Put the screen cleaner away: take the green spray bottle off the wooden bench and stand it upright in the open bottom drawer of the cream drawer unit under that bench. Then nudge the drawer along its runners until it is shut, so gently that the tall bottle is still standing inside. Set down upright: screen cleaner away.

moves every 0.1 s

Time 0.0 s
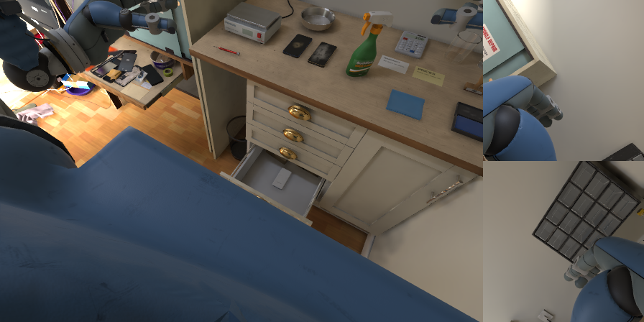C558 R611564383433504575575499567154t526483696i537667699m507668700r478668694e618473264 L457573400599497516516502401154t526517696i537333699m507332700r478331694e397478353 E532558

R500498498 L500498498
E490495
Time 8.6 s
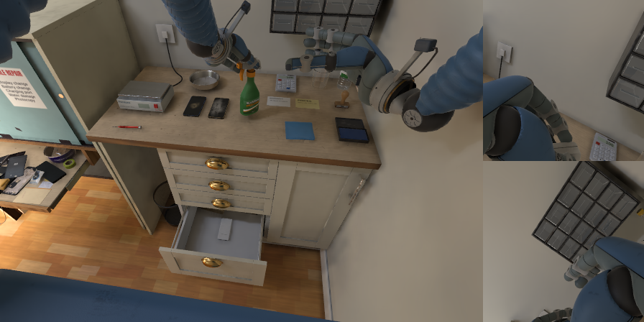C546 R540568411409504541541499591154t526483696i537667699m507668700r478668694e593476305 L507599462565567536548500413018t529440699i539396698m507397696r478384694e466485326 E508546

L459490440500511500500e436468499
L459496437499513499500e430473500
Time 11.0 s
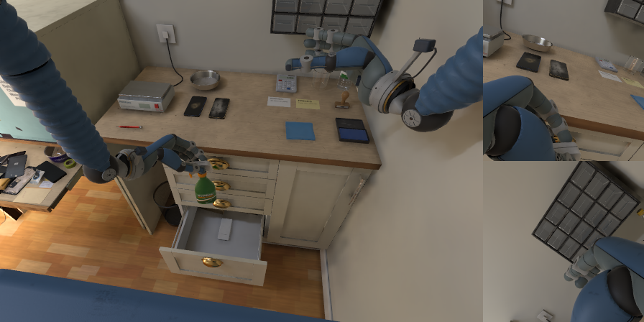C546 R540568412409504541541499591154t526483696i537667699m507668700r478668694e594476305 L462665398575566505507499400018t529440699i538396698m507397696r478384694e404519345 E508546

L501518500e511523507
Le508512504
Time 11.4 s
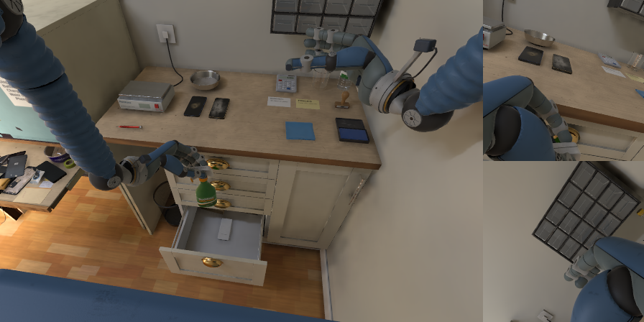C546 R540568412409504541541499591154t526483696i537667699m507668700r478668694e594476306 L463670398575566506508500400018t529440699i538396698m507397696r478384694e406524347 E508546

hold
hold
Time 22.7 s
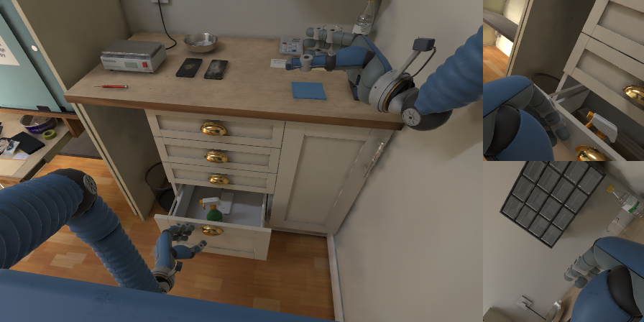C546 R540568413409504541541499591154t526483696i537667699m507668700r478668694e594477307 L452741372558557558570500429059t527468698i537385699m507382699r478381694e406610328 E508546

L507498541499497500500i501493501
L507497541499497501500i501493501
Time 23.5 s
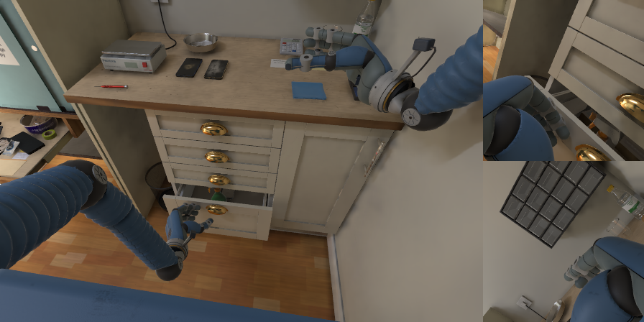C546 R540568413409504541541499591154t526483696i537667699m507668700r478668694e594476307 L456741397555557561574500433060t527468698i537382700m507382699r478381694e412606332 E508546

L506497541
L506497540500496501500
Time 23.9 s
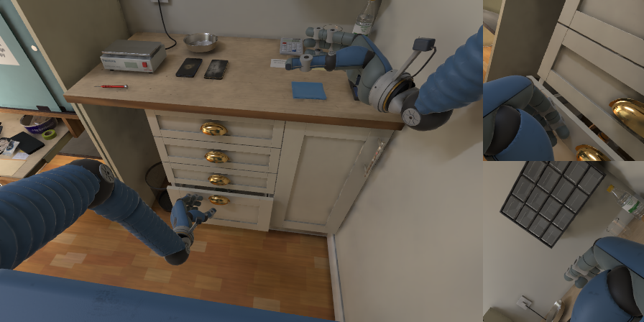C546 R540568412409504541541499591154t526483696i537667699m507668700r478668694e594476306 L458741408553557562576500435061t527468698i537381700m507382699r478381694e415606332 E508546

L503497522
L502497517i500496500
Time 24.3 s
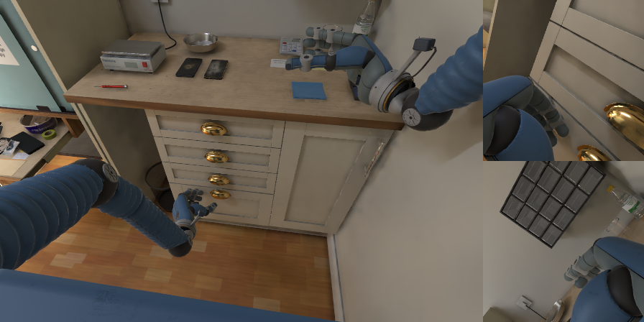C546 R540568412409504541541499591154t526483696i537667699m507668700r478668694e594476306 L459741416553558563577500436063t527468698i537376700m507382699r478381694e417606333 E508546

L502498510i500504500
L502498509i500505500
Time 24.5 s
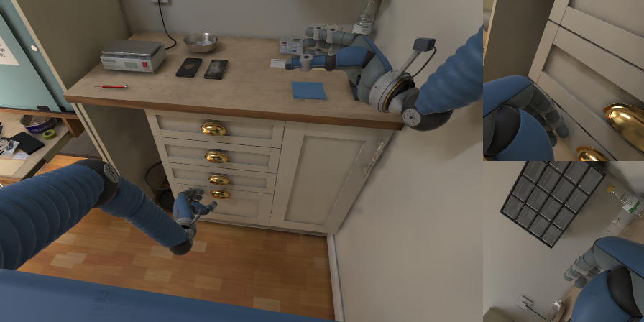C546 R540568412409504541541499591154t526483696i537667699m507668700r478668694e594476306 L458741417552558563577500436061t527468698i537381700m507382699r478381694e418607333 E508546

Li500503500
L503498505i501501500
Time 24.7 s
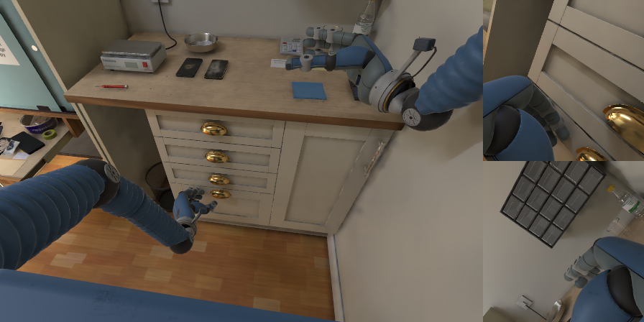C546 R540568412409504541541499591154t526483696i537667699m507668700r478668694e594476306 L459741418552558563577500436059t527468698i536385699m507382699r478381694e418607333 E508546

hold
Li501497500
Li501496501
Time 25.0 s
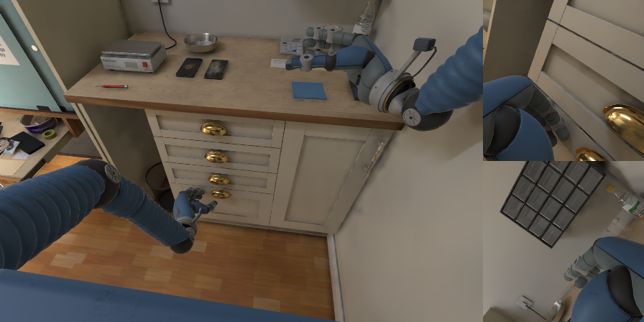C546 R540568412409504541541499591154t526483696i537667699m507668700r478668694e594476306 L459741418552558563577500437059t527469698i536386699m507382699r478381694e419607332 E508546

R500498499 Li501495501
L502497501t500504500i502490501m500496500r500495500
L501497493t500513500i502479501m500488500r500487500
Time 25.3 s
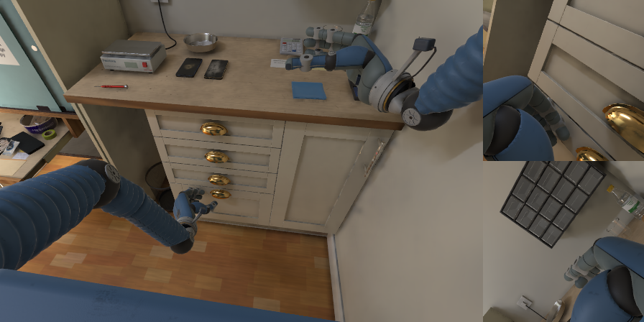C546 R540568412409504541541499591154t526483696i537667699m507668700r478668694e594476306 L459741418552558563577500436063t527471698i537384699m507379699r478378694e419607333 E508546

L499495483t500520500i502467500m500480500r500481500
L495488469t500525500i502459498m500476500r500478500
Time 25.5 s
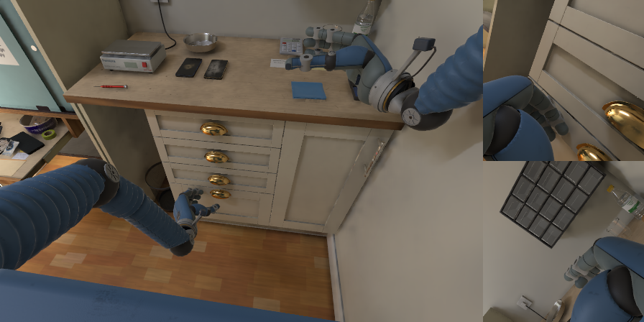C546 R540568412409504541541499591154t526483696i537667699m507668700r478668694e594476306 L459741415552558563577500436093t527485698i538366700m507365699r478365694e418606333 E508546

R501498498 L492480458t500524500i501457495m500475500r500476499
L493472450t500525499i501456489m500475500r500474500
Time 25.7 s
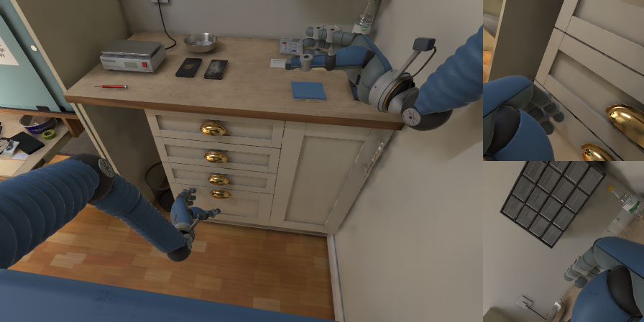C546 R540568412409504541541499591154t526483696i537667699m507668700r478668694e594476306 L458738410551558563577501437125t527497698i539341697m507352700r478353694e416604334 E508546

L493467446t500520498i499485498m500480500r500484500
L494465448i498504504r500489500
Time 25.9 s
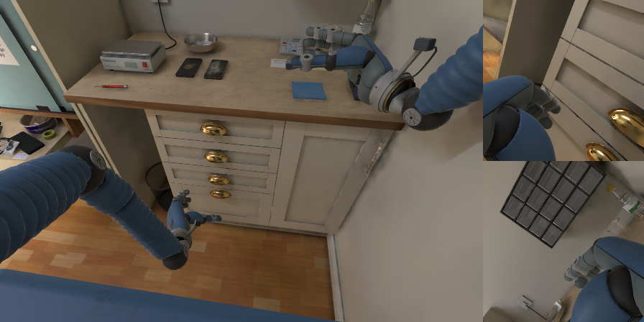C546 R540567412409504541541499591154t526483696i537667699m507668700r478668694e594476306 L456732400550559563578501437154t526515697i538321693m507334700r478337694e412600336 E508546

R500499499 L495466452i499512506r500494499
R500499499 L496472461i499508504
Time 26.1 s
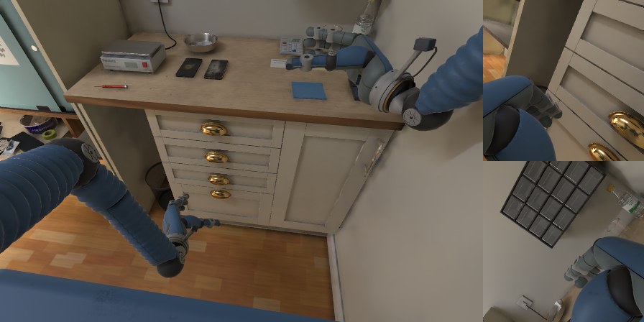C546 R540568412409504541541499591154t526483696i537667699m507668700r478668694e594476306 L455727392551559563578501437154t527517696i537330697m507332700r478332694e409596337 E508546

L497479471r500498500
L498487482
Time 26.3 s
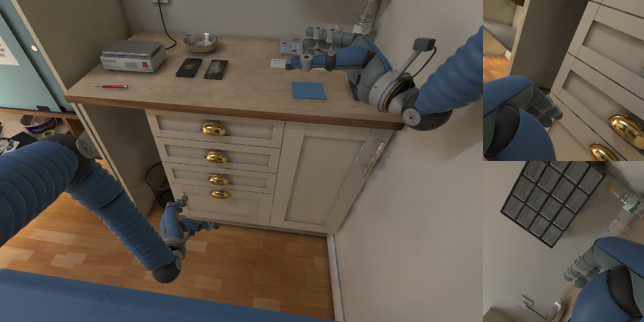C546 R540568412409504541541499591154t526483696i537667699m507668700r478668694e594477307 L455725389551559563577501437154t527518696i537332698m507332700r478331693e407594338 E508546

hold
hold
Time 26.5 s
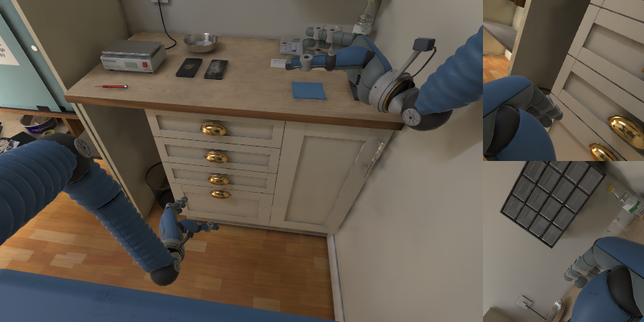C546 R540568413409504541541499591154t526483696i537667699m507668700r478668694e594477307 L455723387552558563577500436154t527518696i537333699m507332700r478331694e406593338 E508546

hold
hold
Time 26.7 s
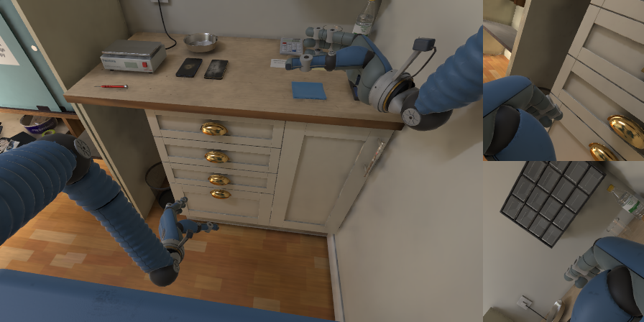C546 R540568412409504541541499591154t526483696i537667699m507668700r478668694e594477306 L455723387552558563577500436154t527518696i537333699m507332700r478331694e406594338 E508546

hold
hold
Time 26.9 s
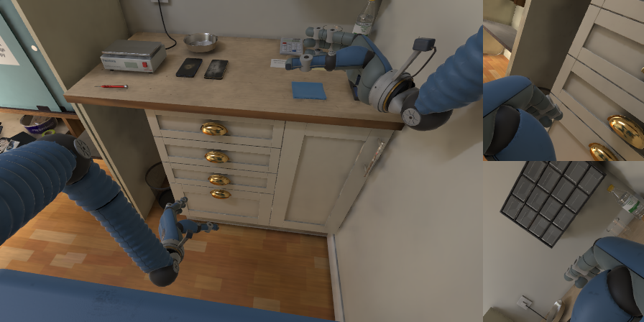C546 R540568412409504541541499591154t526483696i537667699m507668700r478668694e594477306 L455723387552558563577500436154t527518696i537333699m507332700r478331694e406594338 E508546

hold
hold
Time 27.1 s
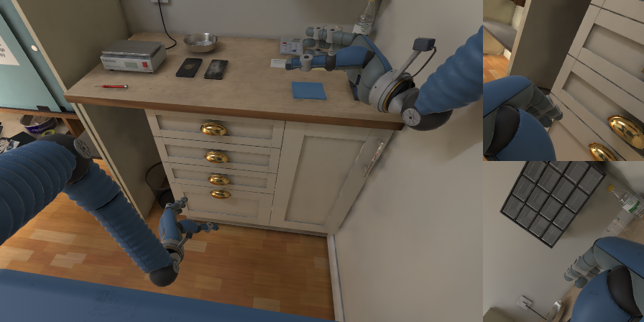C546 R540568412409504541541499591154t526483696i537667699m507668700r478668694e594476306 L455723387552558563577500436154t527518696i537333699m507332700r478331694e406594338 E508546

hold
hold
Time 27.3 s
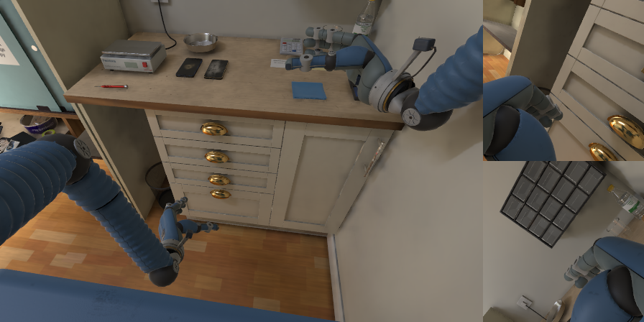C546 R540568412409504541541499591154t526483696i537667699m507668700r478668694e594476306 L455723387552558563577500436154t527518696i537333699m507332700r478331694e405594338 E508546

hold
hold
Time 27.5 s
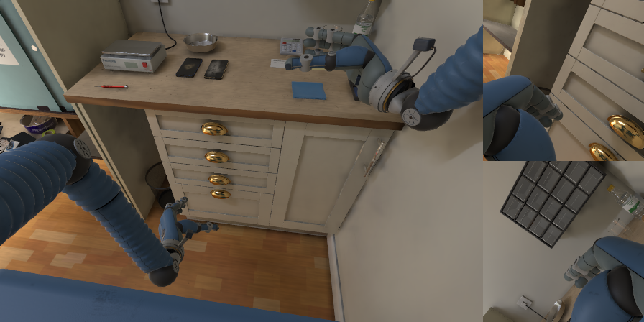C546 R540568412409504541541499591154t526483696i537667699m507668700r478668694e594476306 L455723387552558563577500436154t527518696i537333699m507332700r478331694e405594338 E508546

done
